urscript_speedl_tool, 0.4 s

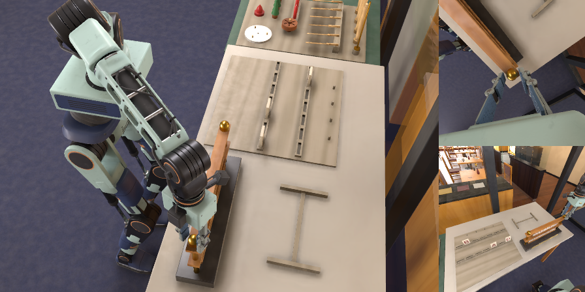R -60 937 495, 0 100 -1, 80 0 -60, 38. Base. Camera 1145, 0 77 63, 100 0 0

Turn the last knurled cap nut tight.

speedl(in_tool([0.001, 0.004, 0.000, 0.00, 0.00, -2.10]), a=5)
rq_move(185)
set_base([0.000, 0.000, 0.000])
